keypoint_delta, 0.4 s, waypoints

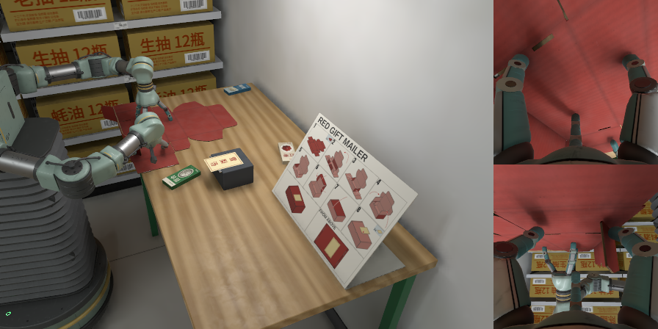R -371 783 1250, -27 67 70, -92 -38 0, 106, tips 0 -61 147, 53 31 146, -52 30 147. L -401 814 1453, 0 100 0, 91 0 41, 142, tips 0 82 146, 72 -42 147, -71 -41 147. Base. Camera 828, 0 58 82, 100 0 0

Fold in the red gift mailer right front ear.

R479502575488498503497504490t500502500i496496500m503498500 L495520500495499497510501502t500496501i493499502m501500501 B500500500
